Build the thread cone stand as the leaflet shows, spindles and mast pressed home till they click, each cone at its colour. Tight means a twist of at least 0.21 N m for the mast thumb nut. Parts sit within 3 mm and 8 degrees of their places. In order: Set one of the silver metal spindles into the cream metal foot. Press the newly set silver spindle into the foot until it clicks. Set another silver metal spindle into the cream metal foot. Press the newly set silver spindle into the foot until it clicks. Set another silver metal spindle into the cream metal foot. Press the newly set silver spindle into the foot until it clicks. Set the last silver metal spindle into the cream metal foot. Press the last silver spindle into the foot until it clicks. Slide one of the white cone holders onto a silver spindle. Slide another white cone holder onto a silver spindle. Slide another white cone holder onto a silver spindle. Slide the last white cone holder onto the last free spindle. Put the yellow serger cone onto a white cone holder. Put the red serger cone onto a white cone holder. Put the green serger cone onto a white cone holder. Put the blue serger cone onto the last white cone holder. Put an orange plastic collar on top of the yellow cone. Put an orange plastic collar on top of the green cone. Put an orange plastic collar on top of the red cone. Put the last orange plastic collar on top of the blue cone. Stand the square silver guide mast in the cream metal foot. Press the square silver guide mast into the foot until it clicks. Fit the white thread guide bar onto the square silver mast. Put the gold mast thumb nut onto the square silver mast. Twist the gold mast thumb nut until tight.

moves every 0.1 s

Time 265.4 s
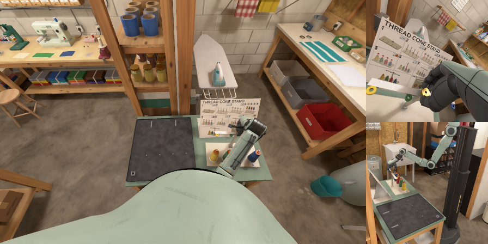C554 R586690368500600500544500590020t519536648i531575650m508576650r487552567e526658275 E512554

R499500500500533499500
R499500500500533500500t503511497m499494497
R499500500500533500500
R499500501500534499500
R499500501499535499500
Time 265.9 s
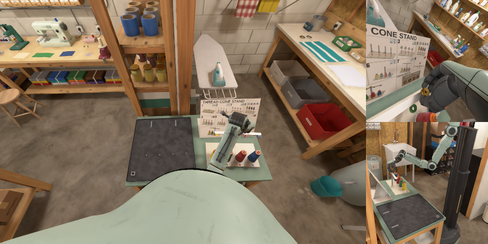C554 R586690368500600501589500546020t520537648i531575650m508575649r487552567e520658278 E512554

R499500500499535500500
R499500501500536500500
R499500501500539500500
R500500500499540500500
R500500500499540500500t501510498i498494498
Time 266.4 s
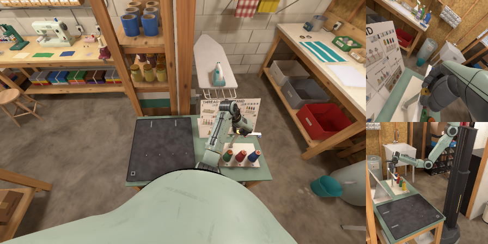C554 R586690368500600501599500485020t520537648i531576650m508575649r487552567e522651293 E512554

R500500500499541500500
R500500500499535500500
R500500500499518501500
hold
R499500499
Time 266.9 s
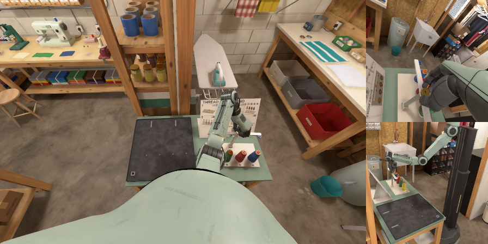C554 R586690368500600500576500435020t520536649i530575650m508575649r487552567e527641305 E512554

Rt500510497m500496499
Rt499506498i500497499m500498499
R500498500500498500500t500501500i500499500m500499500
R500497500500491500500t500499500i500501500m500501500
R500498500500476500500
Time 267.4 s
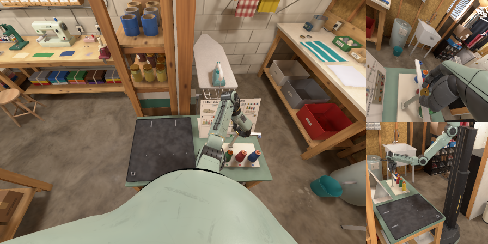C554 R586689368500600500580500440022t521535649i530577650m508575649r487552567e526643304 E512554

R499499499500464500500t500499500i500501500m500501500
R499499499500460499500i500501500m500501500
R500499500501460499500t500498500m500502500
R500500500501461500500t500499500
R500500500500463500500
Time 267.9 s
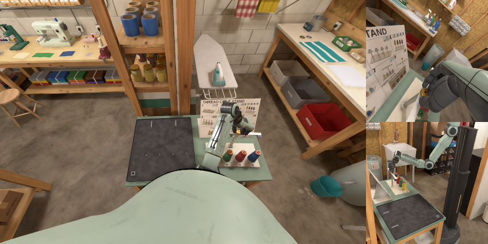C554 R586689368500600499600500508026t521533649i530578650m508578649r487552567e521655286 E512554

R500500500501464499500m500499500
R500500500501465500500
R500500499501466500500r500499501
R500500500501467500500
R500500500501467500500
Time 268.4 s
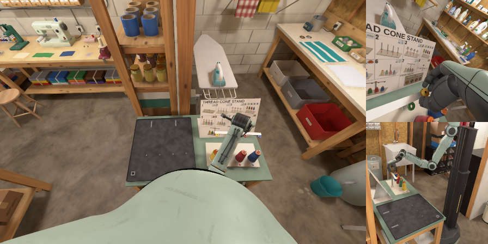C554 R586689368501600499573500568026t521533649i530578650m507578649r487551568e522659276 E512554

R500500500500467501500
R501500500500467501500m500499499
R501500500501467501500
R500500500501467500500
R500500499500465500500
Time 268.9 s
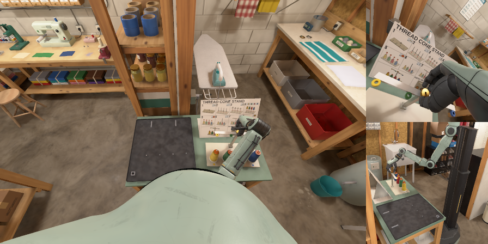C554 R586689368501600500518500598025t521533649i530578650m507577648r487551568e530656276 E512554

R500500500499464501500
R501500500499463501500
R501501500500461501500m500500501
R501500500500460501500
R500499500499461500500t499500500
